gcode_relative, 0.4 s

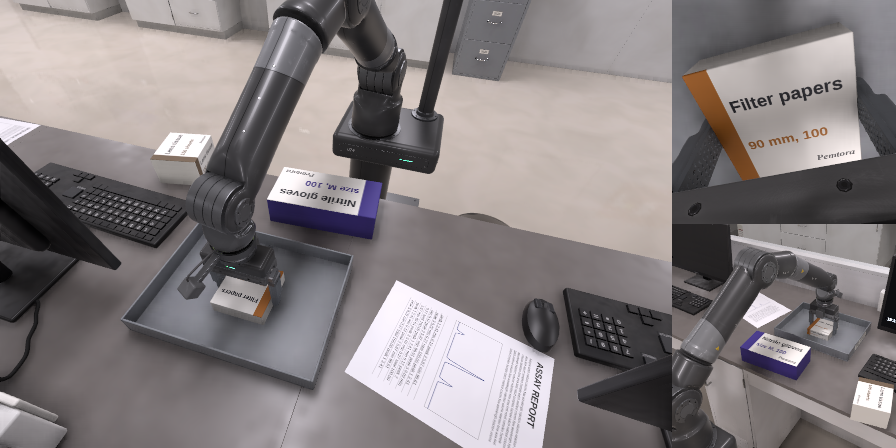R 741 -99 21, 0 0 -100, 1 -100 0, 99. Camera 1010 130 557, -66 -17 -73, -28 96 3

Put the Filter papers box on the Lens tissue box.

G91 G1 X-2.3 Y-3.0 Z59.7 A0.0 B-0.1 C0.2 S89.1
